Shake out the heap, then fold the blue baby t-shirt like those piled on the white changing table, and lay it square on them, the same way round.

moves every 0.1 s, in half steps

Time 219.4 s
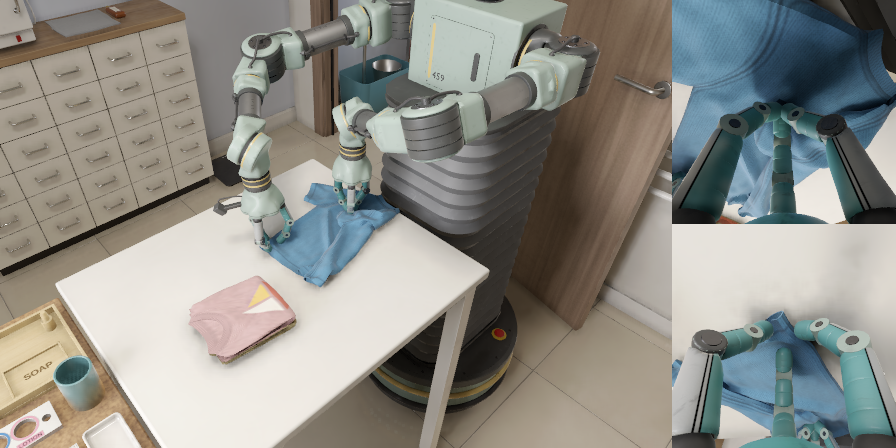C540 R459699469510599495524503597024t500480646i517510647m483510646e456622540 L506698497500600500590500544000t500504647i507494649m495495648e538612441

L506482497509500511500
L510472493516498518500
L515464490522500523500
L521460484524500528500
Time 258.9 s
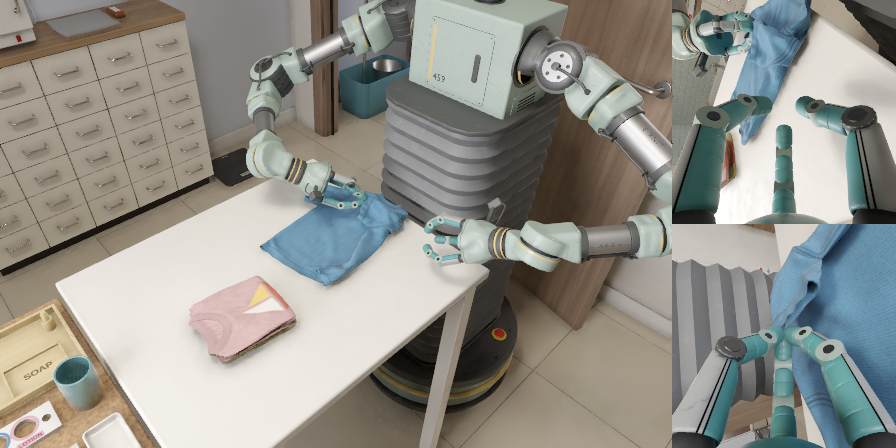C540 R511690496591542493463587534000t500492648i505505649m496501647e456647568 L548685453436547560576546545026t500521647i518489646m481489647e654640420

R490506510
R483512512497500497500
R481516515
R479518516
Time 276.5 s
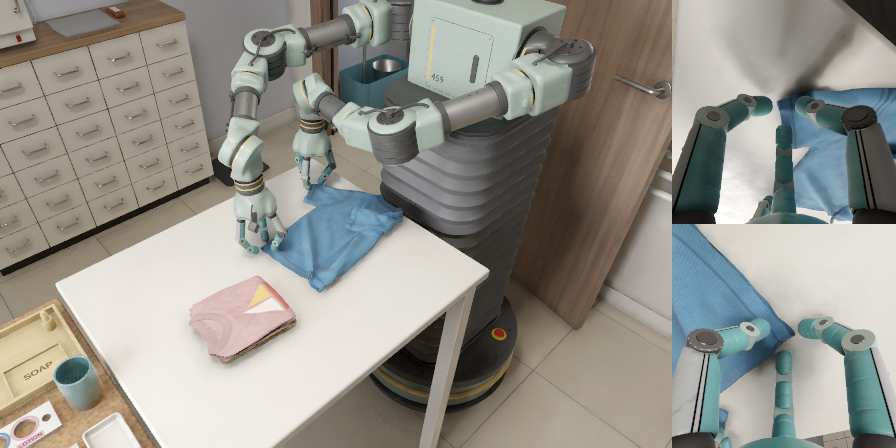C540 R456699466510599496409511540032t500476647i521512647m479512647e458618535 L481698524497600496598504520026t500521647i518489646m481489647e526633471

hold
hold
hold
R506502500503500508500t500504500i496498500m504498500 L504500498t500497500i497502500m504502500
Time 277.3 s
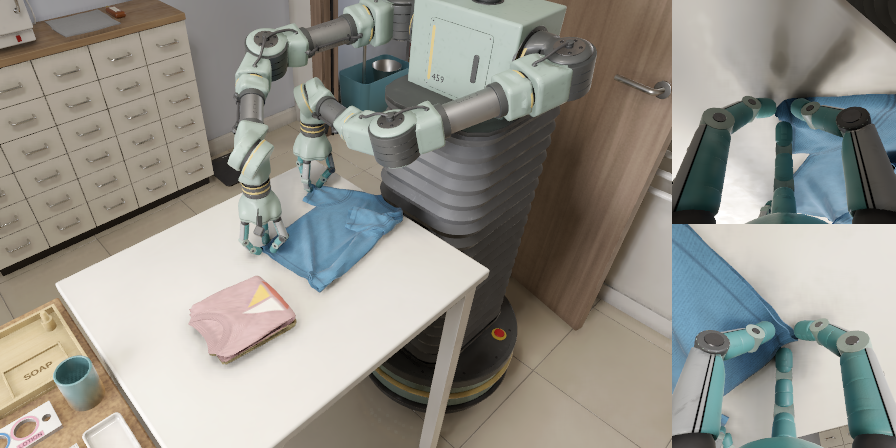C540 R457700466503600499409503541022t500482646i517510647m483510647e460617533 L481700524496600496598504519016t500516646i514491647m486492646e526634471

Rt500504500i496498500m504497500 Lt500496500i496503500m504503500
Rt500504500i496497500m504497500 Lt500495500i496503500m505503500
Rt500504500i496497500m504497500 Li496502500m505503500
Rt500504500i496497500m505498500 Lt500496501i495502500m505503500
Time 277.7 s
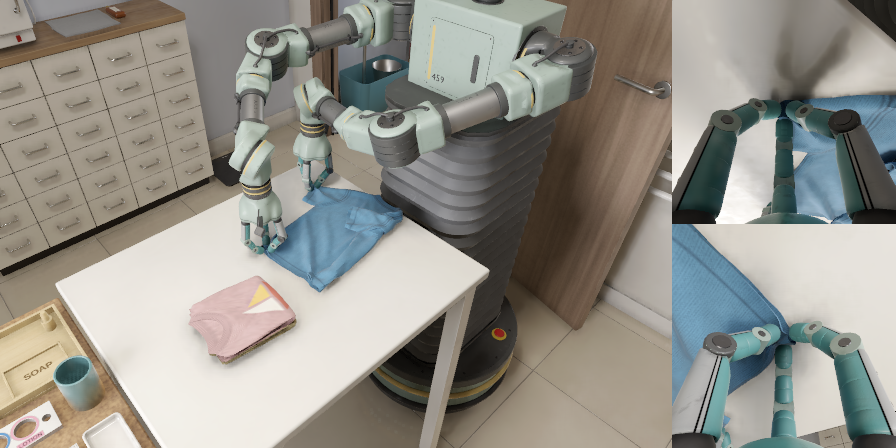C540 R457700465502600499409503540011t500488646i512507647m488507647e460617532 L481699524496600496598504520006t500511647i510494647m490495647e526634471

Rt500504501i495498500m505498500 Lt500495500i495503500m506503499
Rt500504501i495498500m505497500 Lt500494500i494503500m502501499
Rt500504500i495497499m505497499 Lt500499499i493504499
Rt500500499i494497499m506496499 Li492505498
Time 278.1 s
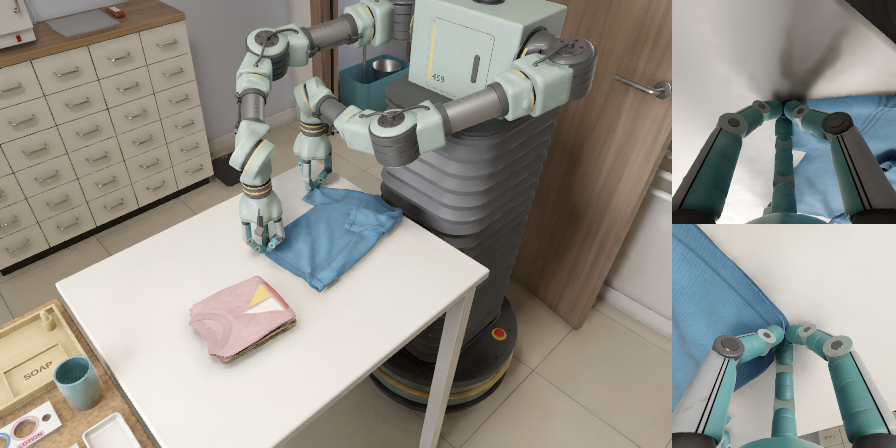C540 R457699465502600499409502540004t500491647i509505648m491506648e460617532 L482699524496600496598504519004t500509648i508495649m490494648e526634471

Rt500500499i494496499m507496499 Lt500488494i485509490m516509491
Ri493496499m503498499 Lt500478488i475515480m527515481
Ri496498498m504498498 Lt500471482i467519469m535519471
Rt500512494i484492490m516492490
Rt500521488i474486479m527485479 Lt500473482
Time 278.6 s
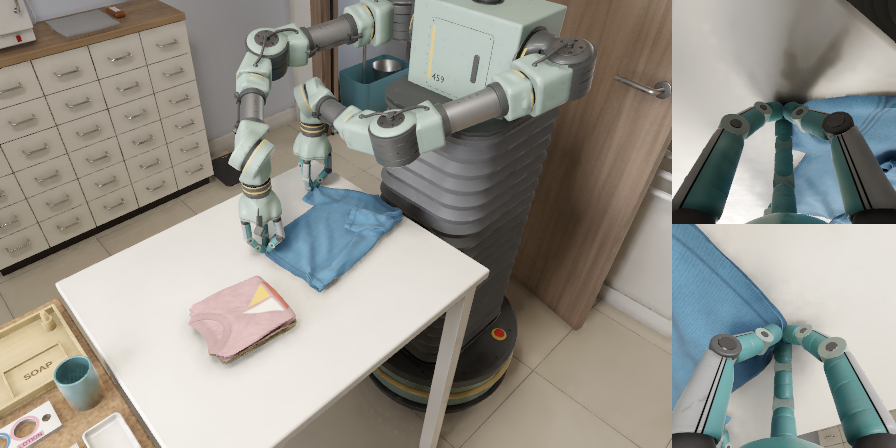C540 R456699465502600499409502541003t500489647i507503648m491504648e460616532 L481699524496600496598504519002t500508647i506495648m491494648e526634471

Rt500527483i467481470m534481470
hold
Rt500526483
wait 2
R503498500506500505500 L508486494504500504500
R503492500512500514500 L512470490509500508500
R503488500516500518500 L518456484513500515500e521500443
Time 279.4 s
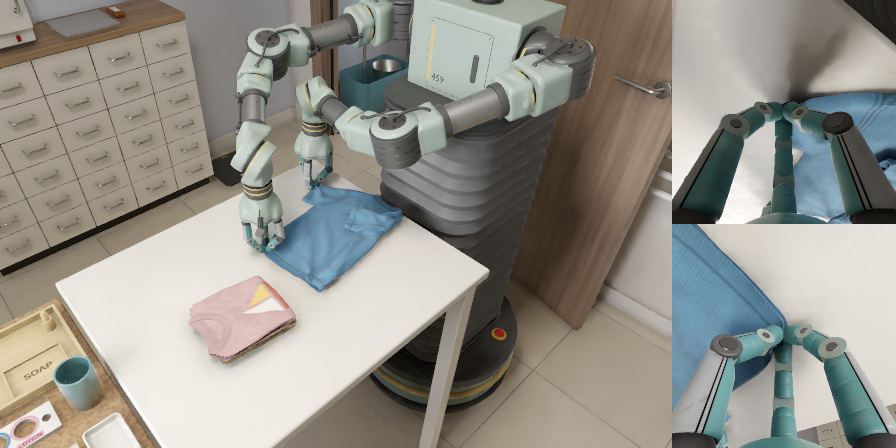C540 R456699466498600503409497540001t500490647i507504648m492504648e460616531 L482697523494600499598506520001t500507647i506495648m491494648e527634468

R506484500519500521500 L522452482515500516500e526500437
R506482500518500522500 L525452482518500519500i468520470
R507480498518500522500 L526454481518500522500
R507482498518500522500 L529454478521500525500
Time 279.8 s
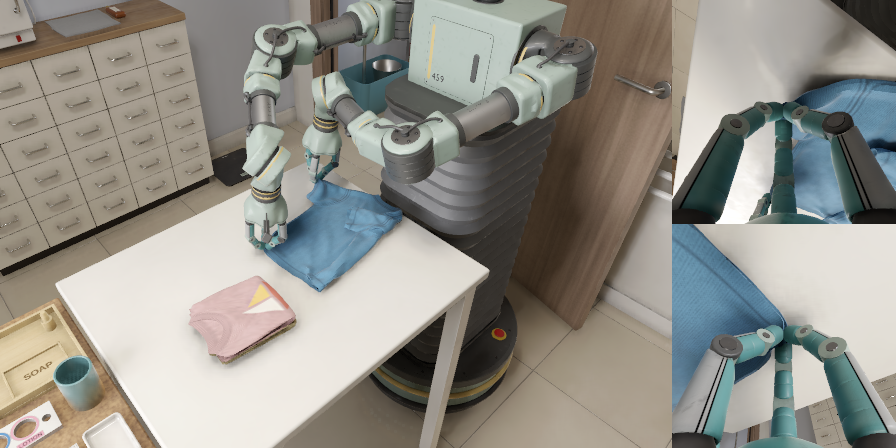C540 R456697466487598513410483539001t500490647i507504648m492504648e465612524 L485690520483598509597515521001t500507647i506495648m491494648e532633457

R508484497519500521500 L532456475522500526500
R511484494519500521500 L534458472525500529500
R511484494519500521500 L537460472528500532500
R513484495518500522500 L539464470529500533500
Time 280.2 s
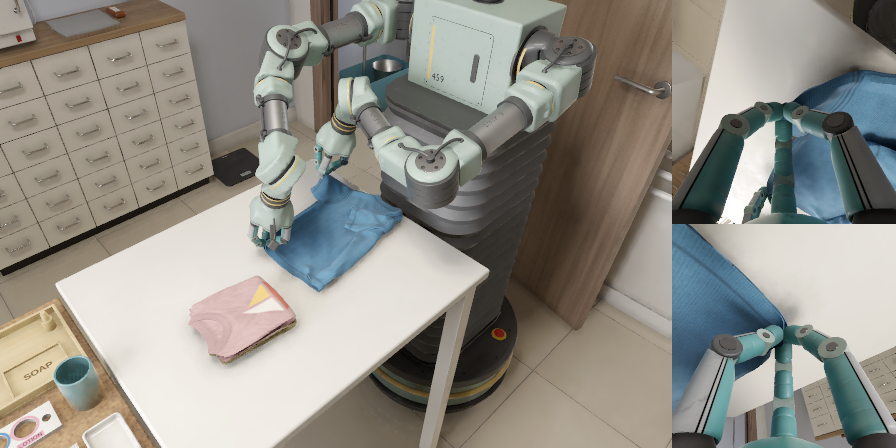C540 R457695465476594524413468537001t500490647i507504648m492504648e471609516 L490683516467592523593528524001t500507647i506496648m491494648e541638444

R513484495518500522500 L539466470529500533500
R513486495516500521500 L537470472529500533500e603576443
R513486495516500521500 L533472473528500532500e606580451
R511488494516500518500 L533478473528500532500e608580464
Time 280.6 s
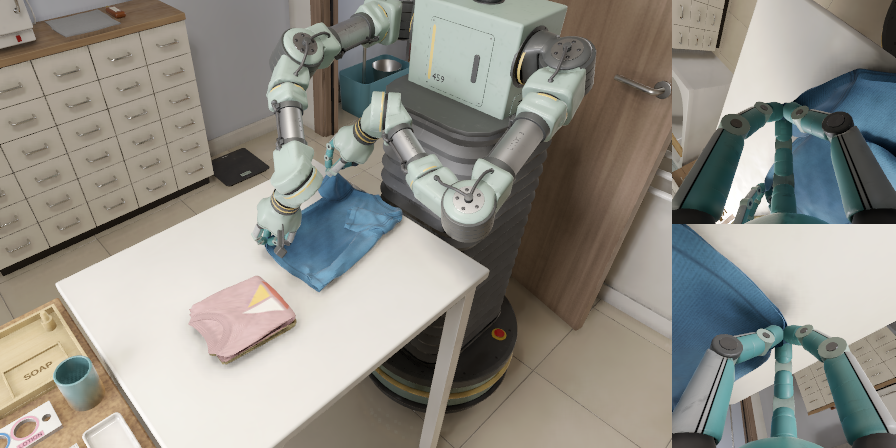C540 R459692464465588533417455533001t500490647i507504648m492504648e478608509 L495678511452579538587539530001t500507647i506496648m491494648e557649433

R513488495516500518500 L532482475526500530500
R511490494515500516500 L532486475525500529500
R513492495515500516500 L530488476522500526500
R513492495515500516500 L528490476521500525500
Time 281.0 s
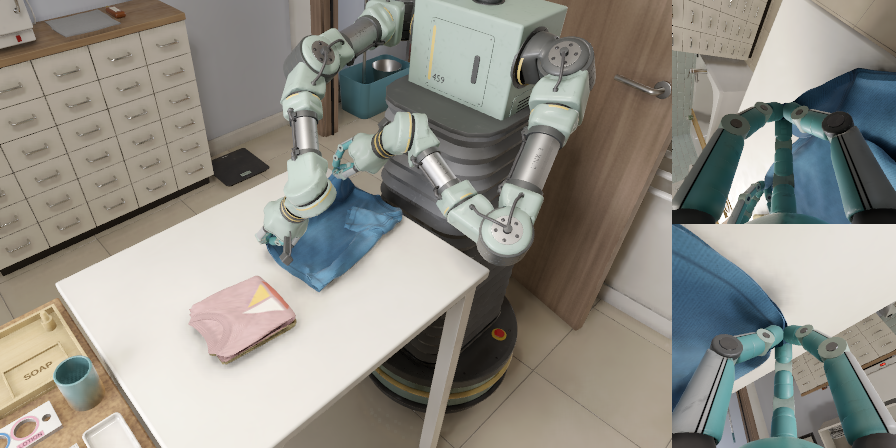C540 R460691463458582540421446529001t500491647i507504648m492504648e486610502 L499675507441566547581547535001t500507647i506495648m491494648e574660428

R513492495513500515500e540538477 L528492479518500522500
R511492497512500514500 L526494481518500522500
R510494498510500512500 L523494481515500519500
R506496500507500510500 L517496488512500514500
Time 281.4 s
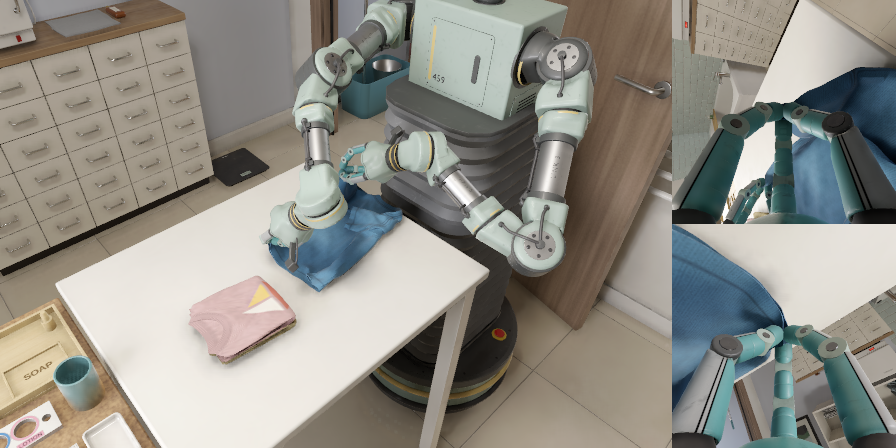C540 R461690462452575546426438525001t500491647i507504648m492504648e491614498 L503674503434553554575552541001t500507647i506495648m491494648e589667427

hold
hold
R502498504
hold
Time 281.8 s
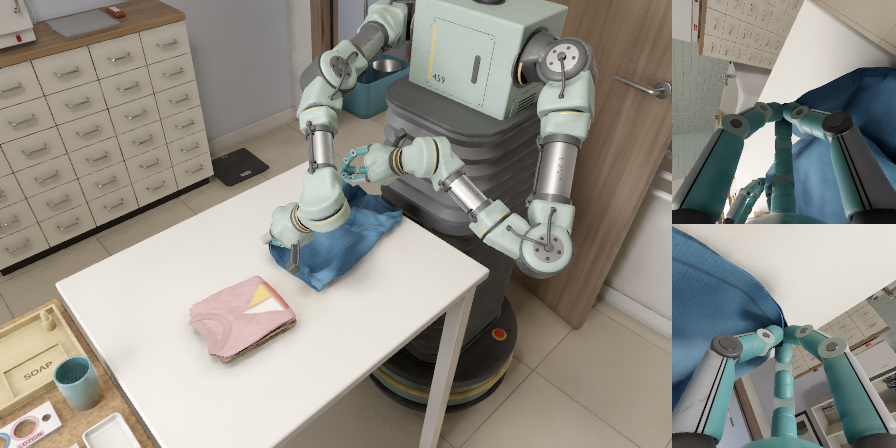C540 R462690461450573547427436523001t500491647i507504648m492504648e494615497 L504674502433549555573554542001t500507647i506495648m491494648e593668426

hold
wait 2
R503496506
hold
hold
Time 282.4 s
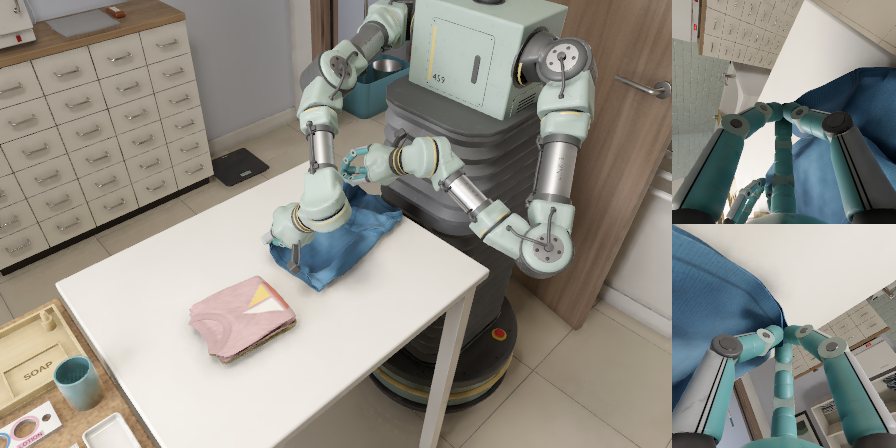C540 R462690461450573547427436523001t500491647i507504648m492504648e494615497 L504674502433549555573553542001t500507647i506495648m491494648e593668426

hold
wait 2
R501498501503500503500 L506500497504500504500
R506496500503500506500e521522489 L512502493507500510500
R511498494506500508500e532534489 L522506482512500514500
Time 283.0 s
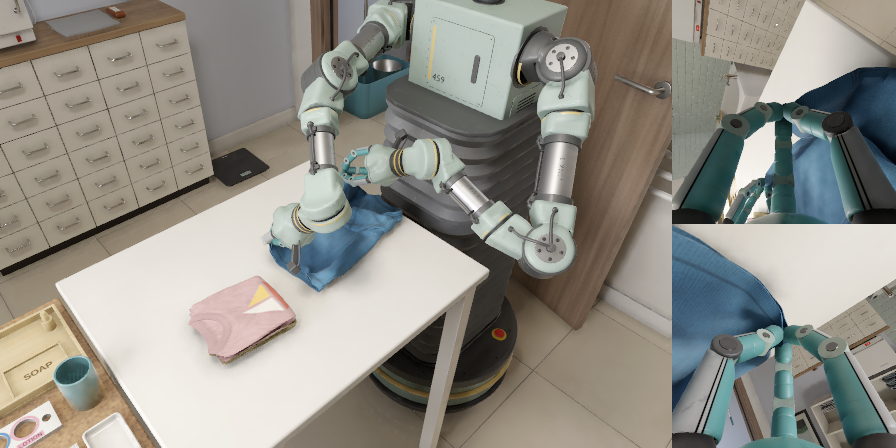C540 R462690461450573547427435523001t500491647i507504648m492504648e495616496 L504674502432548556573554543001t500507647i506495648m491494648e595668426

R515496492506500508500 L529508478513500515500
R518498489 L533516473515500516500
R520496491 L534518469515500516500
R518496489 L536524468515500516500
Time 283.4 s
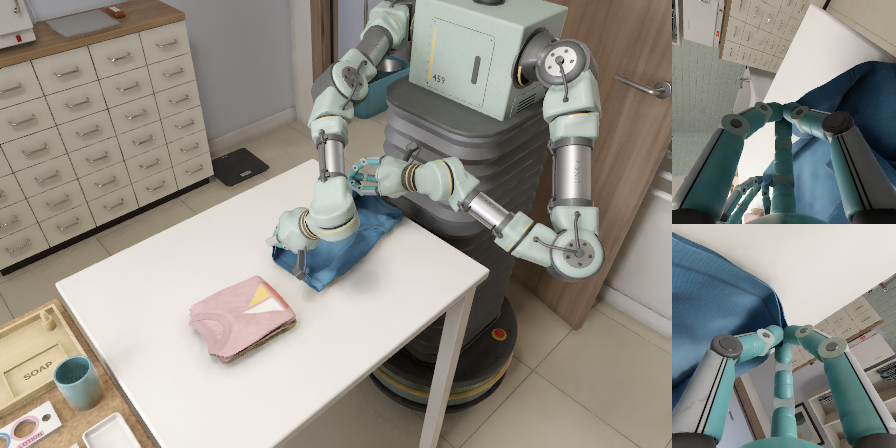C540 R465690459447569550430432521001t500491647i507504648m492504648e500620494 L509676497428536560568556547001t500507647i506495648m491494648e609670425

R518500489 L534528466512500514500
R517502491497500497500e522528494 L532532469510500512500
R515502492496500496500e513524498 L527530474507498510500
R510502498 L519520482
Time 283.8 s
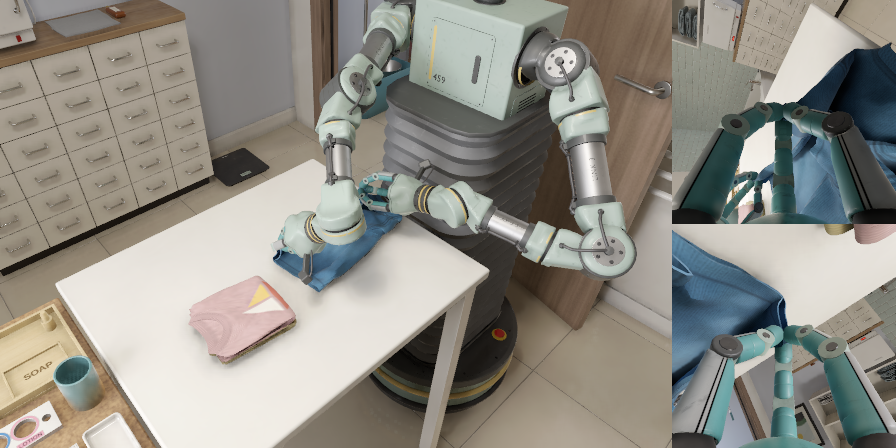C540 R468690456448570549429432521001t500491647i507504648m492504648e503622493 L515681491426527562563558551001t500507647i506495648m491494648e620666423

R504500501
hold
hold
hold
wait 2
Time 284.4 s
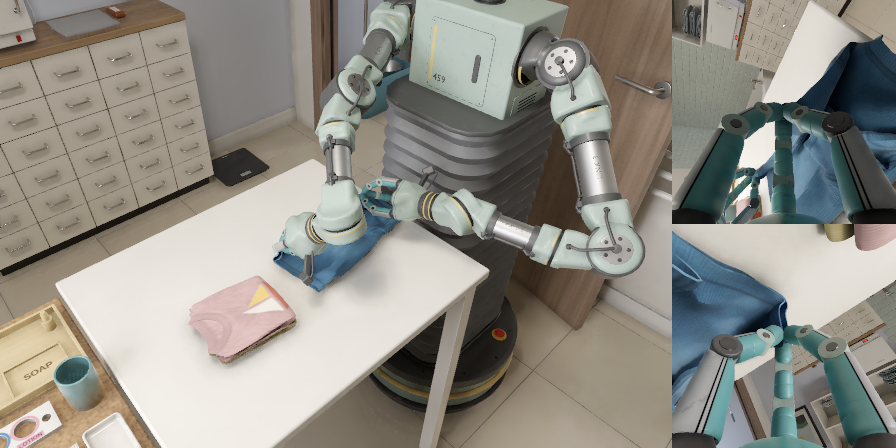C540 R468691456449571549429433522001t500491647i507504648m492504648e503623493 L516683490425525561562558552001t500507647i506495648m491494648e622665422

hold
R499496507
L500496506
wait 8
R504498504499500499500 L503502500
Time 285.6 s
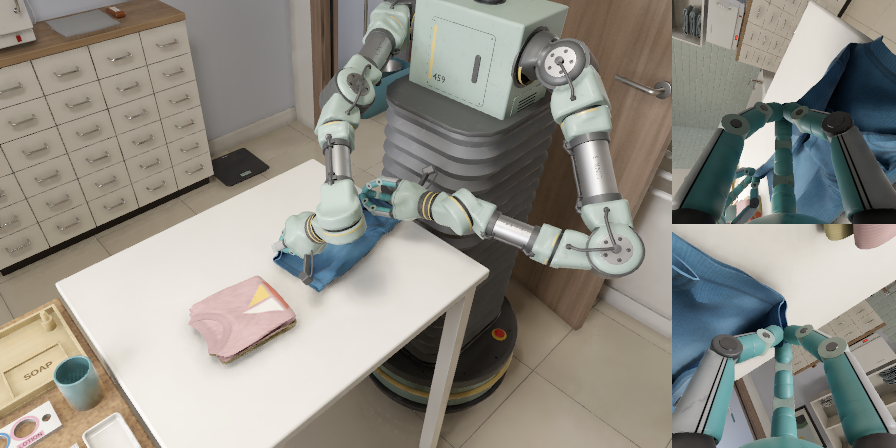C540 R468691456448571549429433522001t500491647i507504648m492504648e503623493 L516682490425525561563558552001t500507647i506495648m491494648e622665422

R507498501497500497500 L510508495
R508500500496500496500 L515514490
R511500497496500496500 L519518485
R513502495494500495500 L522522482
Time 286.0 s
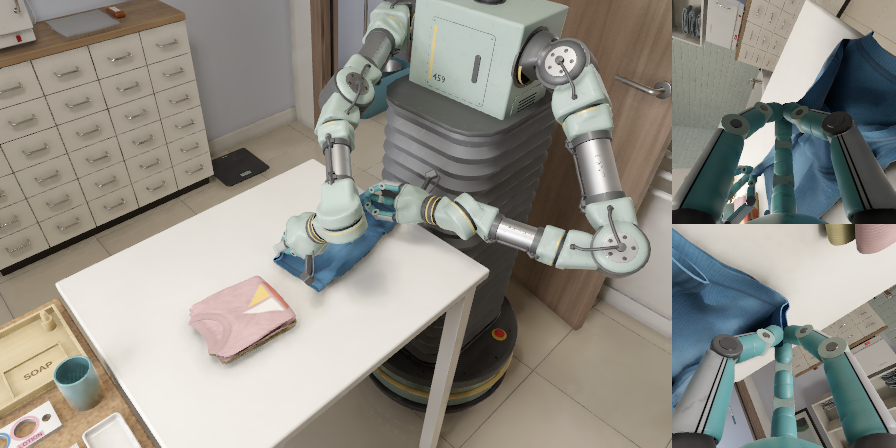C540 R469691455449572548428434523001t500491647i507504648m492504648e503623493 L517684489425525561563558552001t500507647i506495648m491494648e624662421

R514504494494500495500 L521522481
R514508494496500493500 L522524482
R513510495496500493500 L519522482e521498504
R513510495496500493500 L519520488e526510513
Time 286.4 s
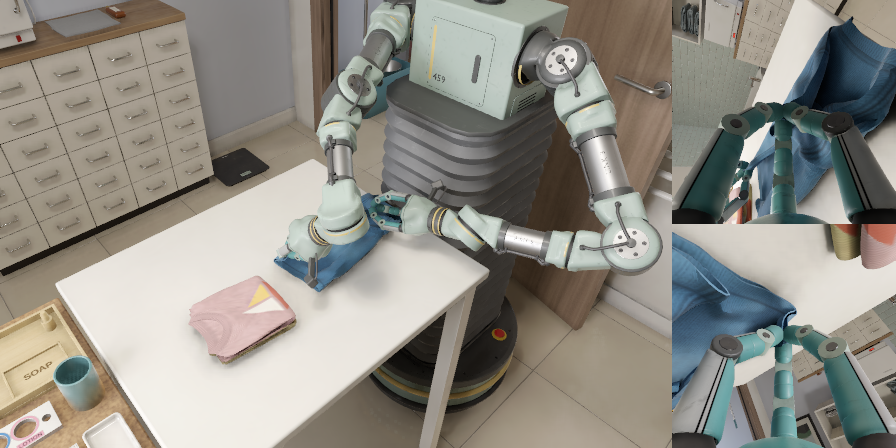C540 R471692453452575546426438525001t500491647i507504648m492504648e504624493 L521689485425525561562558552001t500507647i506495648m491494648e627659419

R511508497494500495500 L515516490e525514515
R508506500 L510508495e517514514
Le509510508
hold
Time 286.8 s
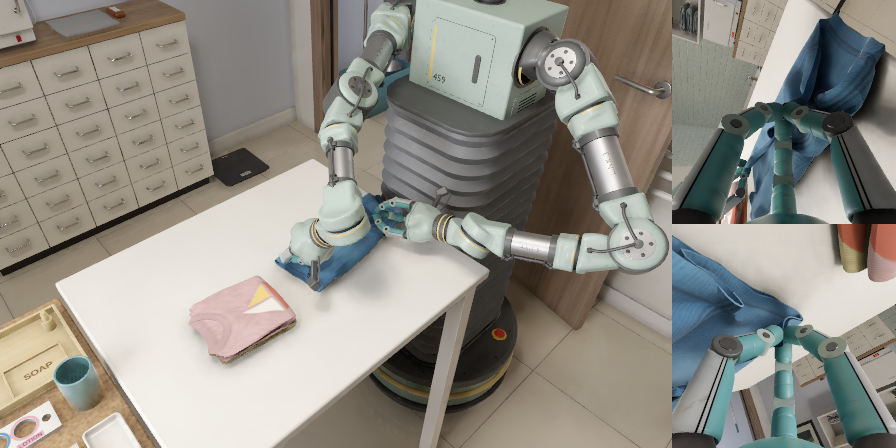C540 R472694452454577544424440526001t500491647i507504648m492504648e505625493 L523692482425525561562558552001t500507647i506495648m491494648e630660421

hold
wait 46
Rt500523485i470483474m531483474 Lt500476484i471518474m531519475
R502494504t500512492i483491486m518490486 Lt500488492i484510486m518511487
Rt500499498i500500496m501500496 L500496506t500502498i501501496m502502496
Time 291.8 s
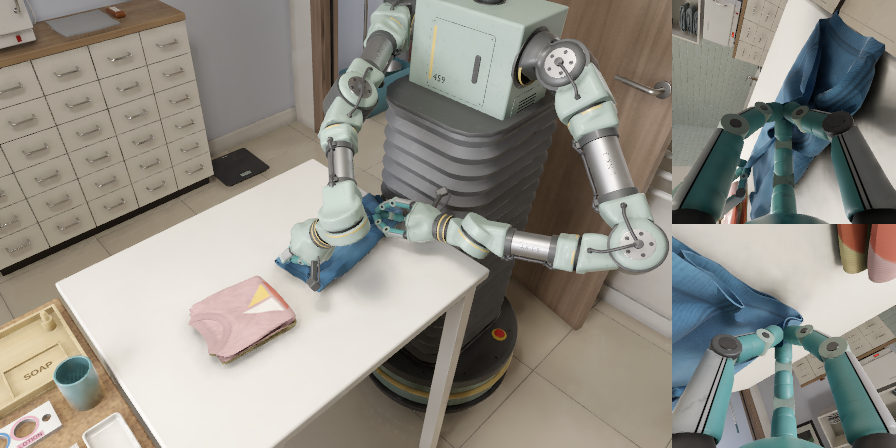C540 R472694452454578544424440526002t500490646i507504647m492504647e505625493 L523692482425525561563558552002t500508647i506496647m491494647e630660421

Rt500495500i506504499m495504499 Lt500507500i507497499m496498499
Rt500494501i507504500m494504500 Lt500508500i507496499
Rt500494502i507504501m494504501 L500496503t500507501i507496501m496498501
Rt500498500i503502500m498501500 Lt500502500i503498500
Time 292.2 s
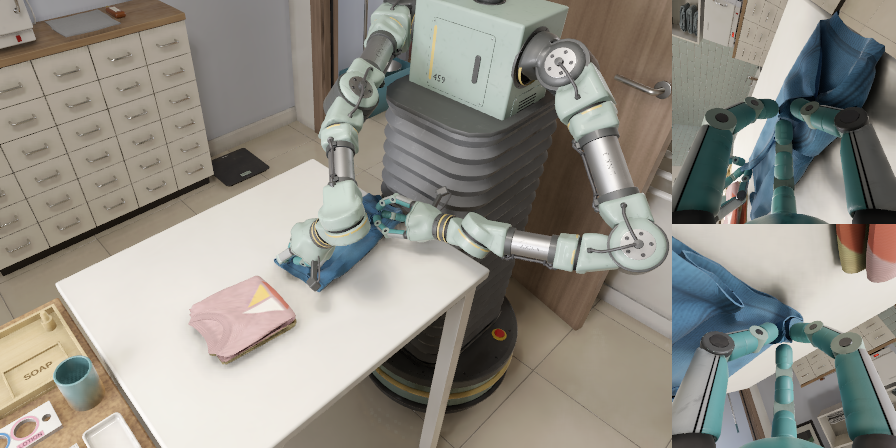C540 R473694452454577544424440526016t500484647i514508646m486508647e505625493 L523691482425525561562558552015t500516647i514492646m487492647e630660421

Li500500501m499500500
Rt500501500i499500500
Lt500497499i497501499m504502498
Lt500494497i493504496m508505496
Lt500495498i494503497m507504497
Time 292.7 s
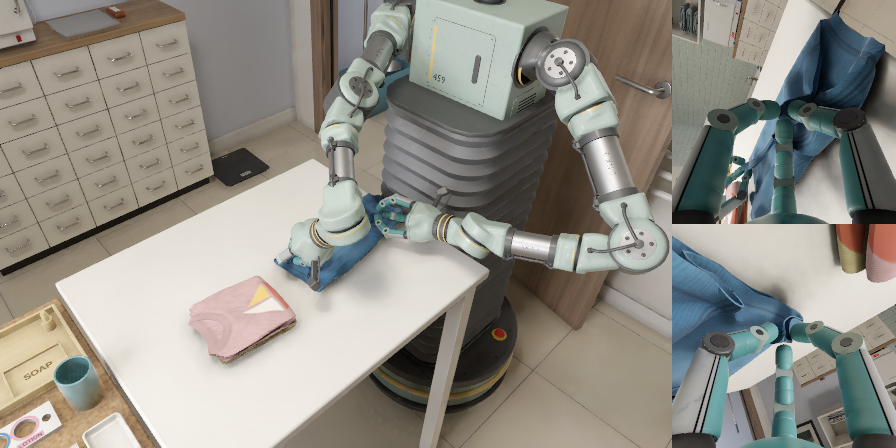C540 R473694452454577544424440526015t500485647i513508646m487508646e505625493 L523691482425525561562558552006t500512645i510494645m491495645e630660421

Lt500498499i497502498
Li499500500m501500500
Li501499500
Lt500501501i502499501m500499501
Li502499501m499499501
Lt500502501
Lt500501501
hold
Lm499500500
Li501499501
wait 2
R503498506496500496500 L504496501
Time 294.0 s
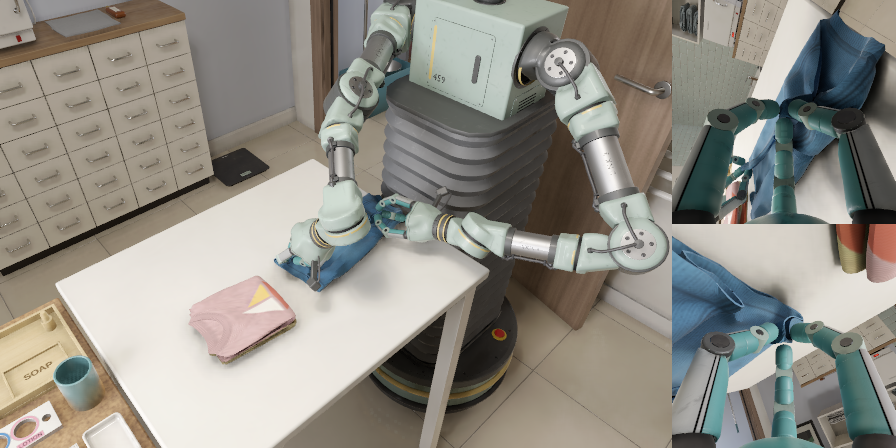C540 R473694452454578544424440526015t500485647i513508646m487508646e505625493 L523691482425525561562558552010t500514646i512493646m490494646e630660421

R507500501490500490500 L511498494
R510500495487500485500 L519498488
R512500493484500482500 L524498484
R515496490482500481500 L526496481
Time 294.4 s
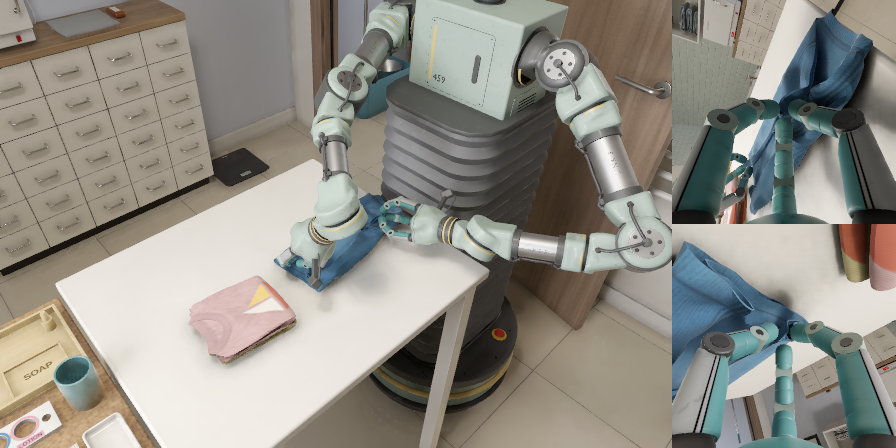C540 R474695450460584538420449530015t500485647i513508646m487508646e500623495 L526691480425526561563558552010t500514646i512493646m490494646e634660422

R517494488479500478500 L528494476
R512492490479500475500 L529492469499500499500t500501500i501499500m497498501
R507486496476500472500 L527486459494500495500
R500474503475500471500 L518474446488500486500
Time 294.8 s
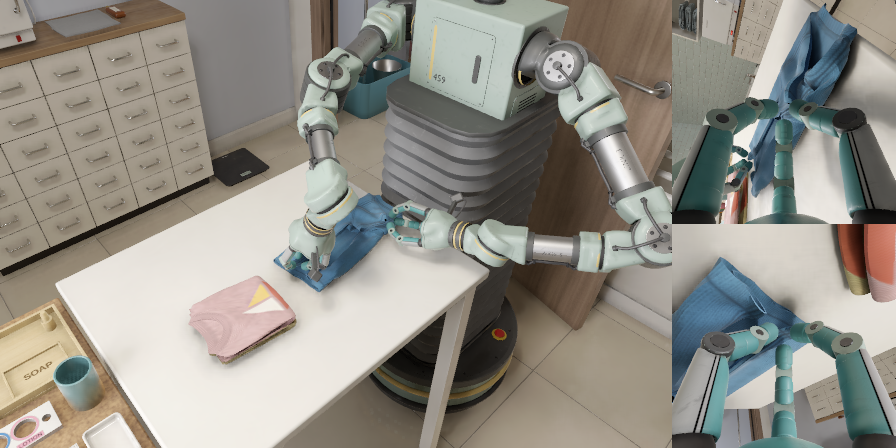C540 R477694447472592527414464536015t500485647i513508646m487508646e492620499 L531690474426528561563558551013t500514646i513492646m487493646e640658422

R495458509474500470500 L506462429479502478500
R492450512472500468500 L493458422476500472500e474400440
R489452515472500468500 L486464424478500474500
R487460520472500468500 L482472434482500478500
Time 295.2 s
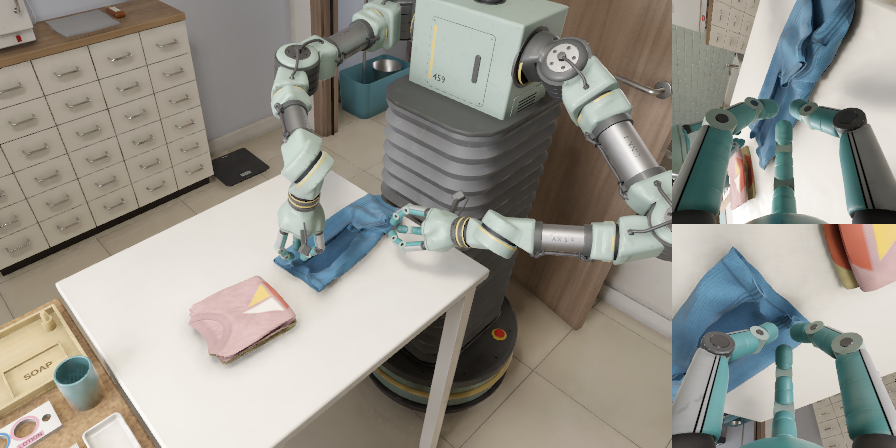C540 R476687448489599511409485540015t500485647i513508646m487508646e477616510 L529685461431545557571555544014t500515646i513492646m487492647e638643414

R480468528472500468500 L483480443485500484500
R473474535472500468500 L480484451488500489500
R466478542475500468500 L480488457490500490500
R461480548475500471500 L480490462493500493500
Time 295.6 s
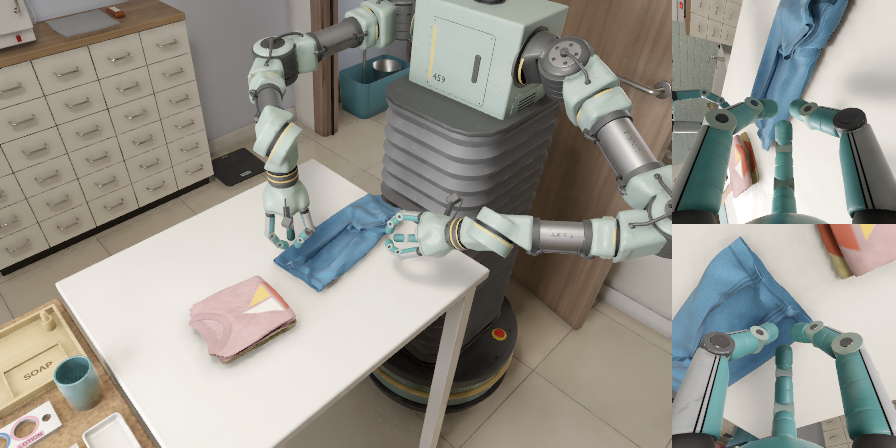C540 R472683453506600495409507540015t500485647i513508646m487508646e465617524 L526683452434553553575552540014t500515646i513492646m487492647e634638411

R458482551478500474500e448534591 L482490467494500495500
R458486554479500475500e455534589 L484492474496500496500
R459490552481500477500 L484492476
R459494552481500479500 L485494481497500497500
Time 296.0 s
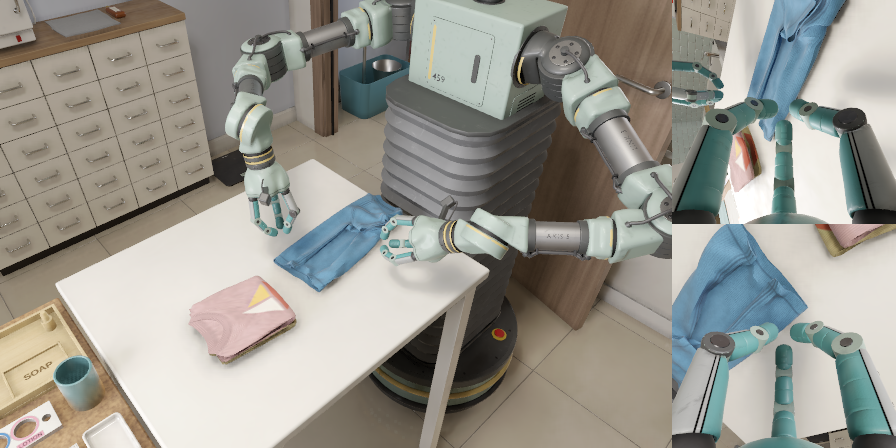C540 R465681461519597483411525538015t500485647i513508646m487508646e457622540 L523682447436556552576551539014t500515646i513492646m487492647e631637410

R459496549482500481500 L485496484
R467496541487500485500 L488496489
hold
hold
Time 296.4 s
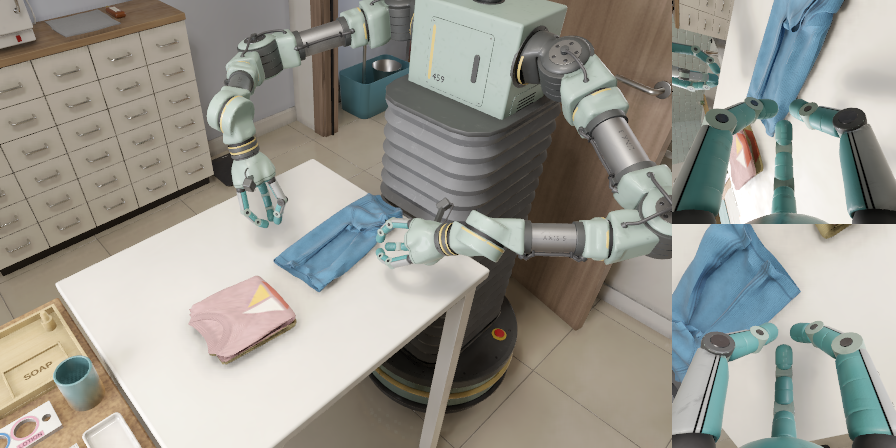C540 R461681467527593476413534536015t500485647i513508646m487508646e453625551 L521682445436557552577551539014t500515646i513492646m487492647e629637409

hold
hold
hold
R500498503
R501500501 L500498503
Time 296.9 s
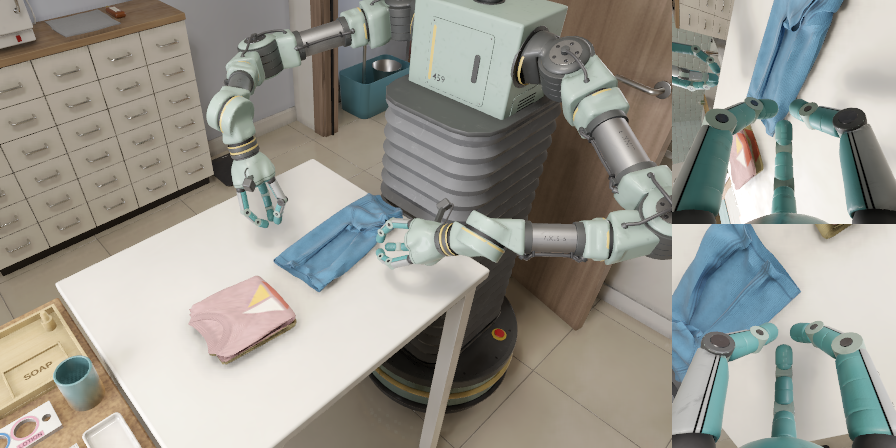C540 R461681467527593476413534536015t500485647i513508646m487508646e453626551 L521682445436557552577551539014t500515646i513492646m487492647e629637409

L501500501
hold
L501498501
hold
hold
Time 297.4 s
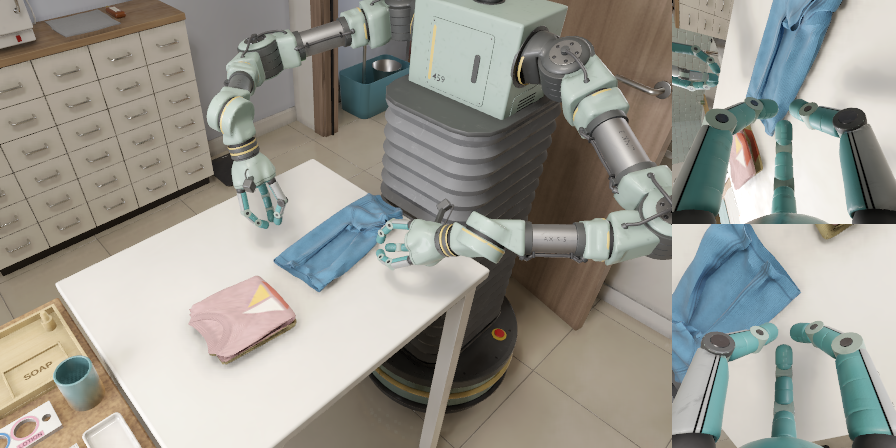C540 R461681467527593476413534536015t500485647i513508646m487508646e453626551 L521682445436557552577551539014t500515646i513492646m487492647e629637409

R500498500503508500500t500495500i505502500m496502500 L493496499496502499500t500506500i505498500m496497500
R500500500504516498500t500491500i508504500m493504500 L486498495491504497500t500509500i508496500m492496500
R500500497507522498500 L480498492487508496500t500508500m493496500
R500502497508524497500 L477498492486508495500
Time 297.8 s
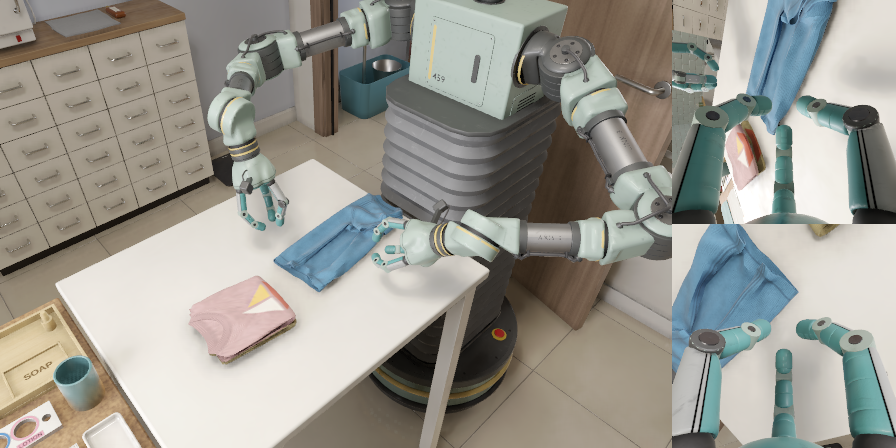C540 R461682466526594476417534544030t500477647i520511646m481511646e453626550 L519683444438560551578552534029t500523647i519489646m480489647e626637409

R503502497508524497500 L477498492484508496500
R501502499508526497500 L476498491484508496500
R503502497508526497500 L477498489484510496500
R503502497508528497500 L476498491486510495500
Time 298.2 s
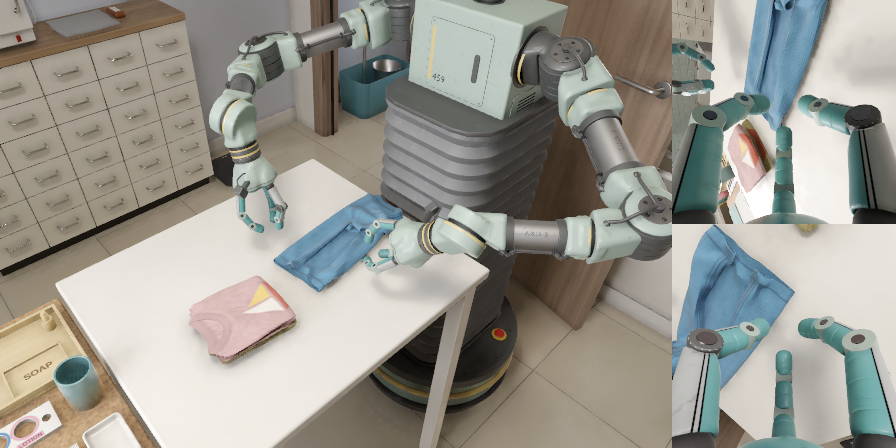C540 R461682465524594477424533556032t500476647i521512646m480512646e454626549 L516683442441565549580553527031t500524647i521488646m479488647e620636408

R503504497510528498500 L476498491486510495500
R503504497511530497500 L473500491483510495500
R501504496511532497500 L473500491483512495500
R501504496511534497500 L473500491481512494500
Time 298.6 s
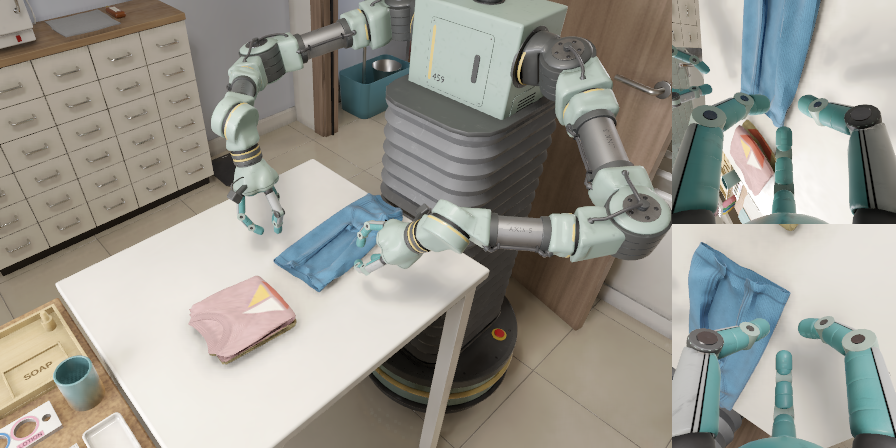C540 R461683464523595479435531570032t500476647i521512646m480512646e455626547 L512683440446570546583553517031t500524647i521488646m479488647e613635407

R503504494511534497500 L471500492481514494500
R504506496511534497500 L471500492481514494500
R504506496511536497500 L471502492481514494500
R504506496511536497500 L471502492481514491500
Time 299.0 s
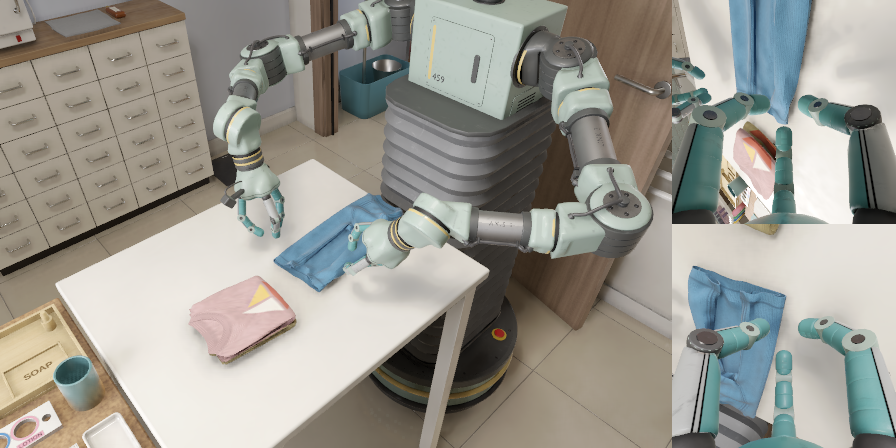C540 R461685463521596481451527583032t500476647i521512646m480512646e455627545 L507684438452577543586551505031t500524647i521488646m479488647e605633407

R505506494511538497500 L471502492481514491500
R507504493511538497500 L472502495481516491500
R505506494511540497500 L472504495481516491500
R505504494511540497500 L470504497478516491500
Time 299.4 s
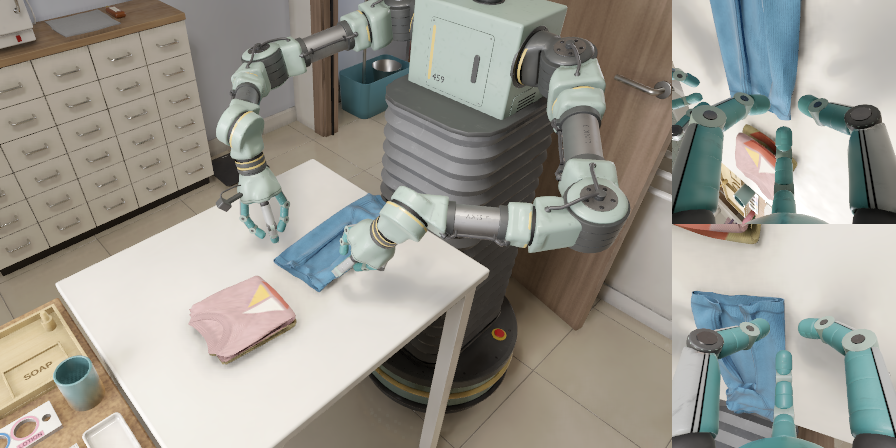C540 R462686462519597483474521594032t500476647i521512646m480512646e457628542 L502685437461584538588546491031t500524647i521488646m479488647e596631407

R507506493511540494500 L470504497480516489500
R508504491511540494500 L469504498480516489500
R508506491510538495500 L470504497481514488500
R505504491511538497500 L472504498480514489500
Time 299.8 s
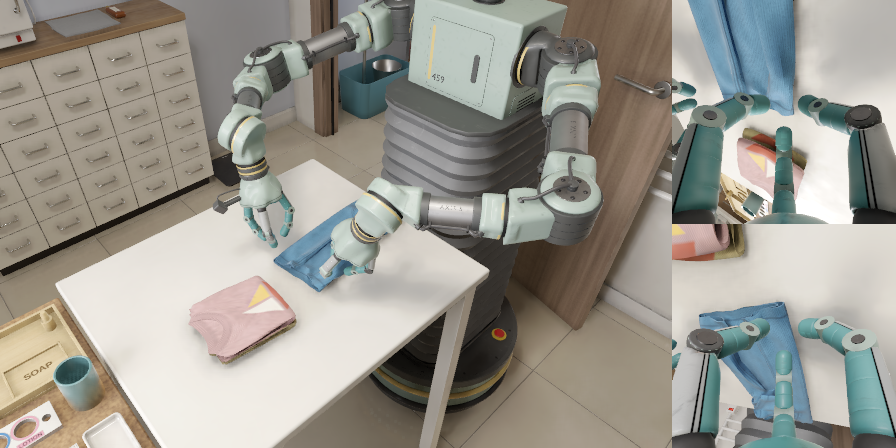C540 R462688460518597485497516599032t500476647i521512646m480512646e458629539 L497687436469590531590539478031t500524647i521488646m479488647e586628409

R507506493510538498500 L473506499481516488500
R507504493510538498500 L475506501483516489500
R508506494510536498500 L477508501484516488500
R507506493510534498500e516512474 L479510502485514489500
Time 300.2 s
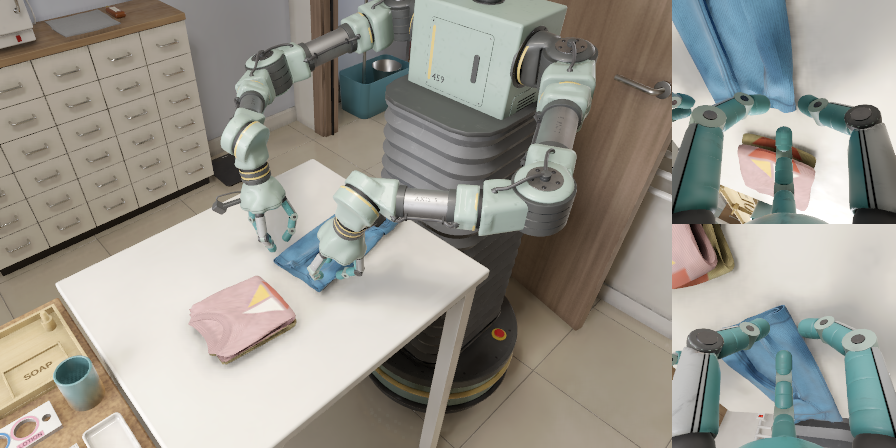C540 R463689458517598487518510598032t500476647i521512646m480512646e459629537 L492689436477594524589530466031t500524647i521488646m479488647e577626412

R508508494510532498500 L480508503485514489500
R508508494510532498500 L483510503487514491500
R508510494510530498500 L485508505487514491500
R508508494508530500500 L487510505490514490500
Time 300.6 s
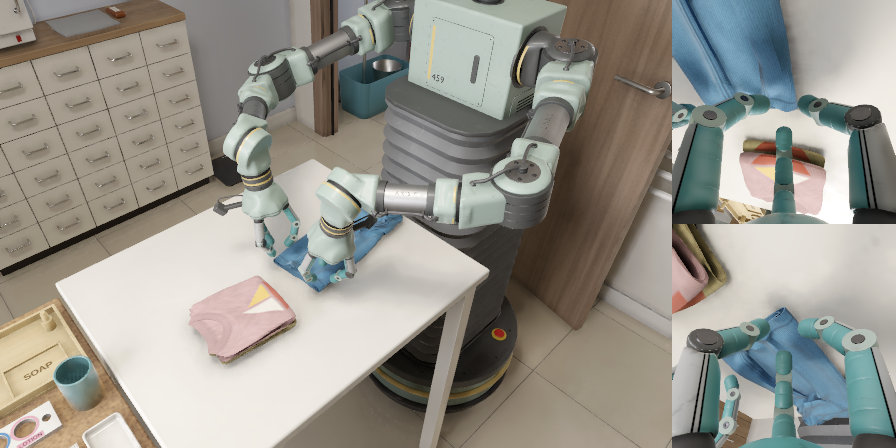C540 R464691457516598490535504593032t500476647i521512646m480512646e461631534 L489691436484597519588522457031t500524647i521488646m479488647e569625415

R508510494510530501500 L489510506490516490500
R507512496511530502500 L490512505491516489500
R508516497511528502500 L490514507490514490500
R507520498511524502500 L492520506490514490500
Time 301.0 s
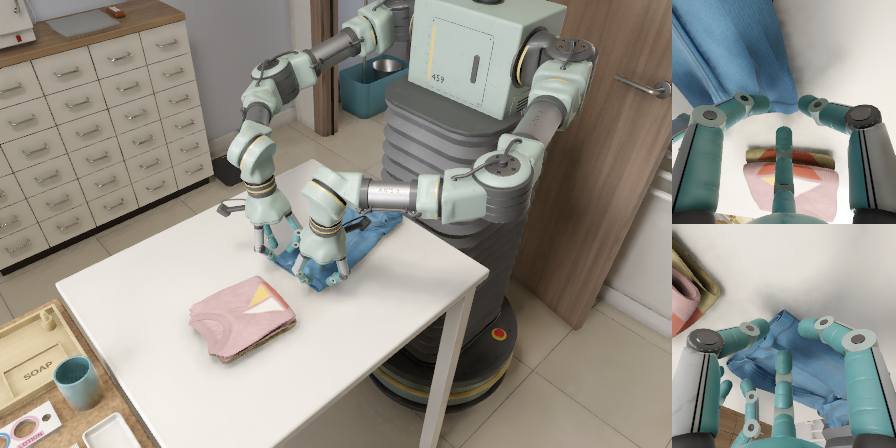C540 R465694456514599494551498586032t500476647i521512646m480512646e463632530 L488693436492599514584515449031t500524647i521488646m479488647e563625419

R506530500507518501500 L496532504
R503538500504510501500 L499540504496506496500
R504532501 L501532501
hold
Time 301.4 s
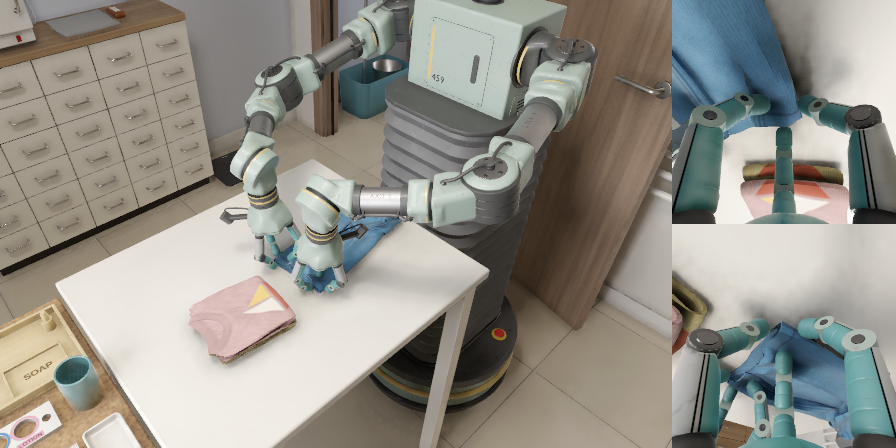C540 R465699456513599496556496583032t500476647i521512646m480512646e466635528 L487699436495599512583511445031t500523646i521488646m479488647e560628421

L501502501
hold
R501500501
Ri500501501
Lt500501501
hold
Rt500506500i496498501m504498501 Lt500496500i496502500m504502500
